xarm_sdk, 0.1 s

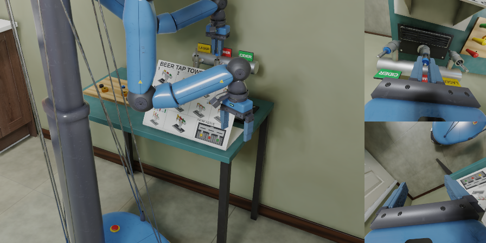R 290 -401 236, 1 -1 -100, 0 100 -1, 94. L 637 47 301, 4 2 -100, -35 94 0, 18. Base. Camera -616 -1202 969, 55 66 -50, 76 -64 -1
right.set_servo_cartesian([290.0, -400.8, 235.8, -179.3, 0.8, -180.0])
right.set_gripper_position(850)
left.set_servo_cartesian([637.3, 46.6, 301.4, 179.9, 2.7, -159.6])
left.set_gripper_position(160)
base.move(0.0, 0.0, 0.0)

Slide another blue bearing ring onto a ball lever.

right.set_servo_cartesian([290.0, -400.9, 236.0, -179.3, 0.8, -180.0])
left.set_servo_cartesian([636.8, 46.2, 286.0, 179.7, 6.7, -159.6])
left.set_gripper_position(0)
base.move(0.0, -0.2, 0.0)
